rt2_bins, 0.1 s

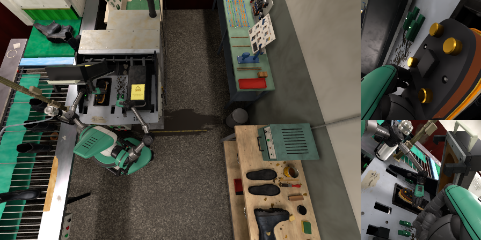R 446 69 1196, 7 26 -96, -27 94 23, 0, tips 21 44 80, 18 48 125, 7 44 74, -10 40 66, -22 38 60. L 512 619 810, 36 23 -90, -52 85 0, 96, tips 15 14 123, 21 -106 124, 4 -106 126, -13 -107 122, -27 -101 104. Base. Camera 291 -637 2448, 24 12 -96, 50 -87 1

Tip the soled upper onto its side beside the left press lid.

0 128 128 128 128 128 128 255 128 128 128 128 128 128 128 128 128 128 128 128 128 128 128 128 128 133 128 128 130 0 128 127 129 128 128 128 128 128 128 128 128 128 128 128 128 128 128 128
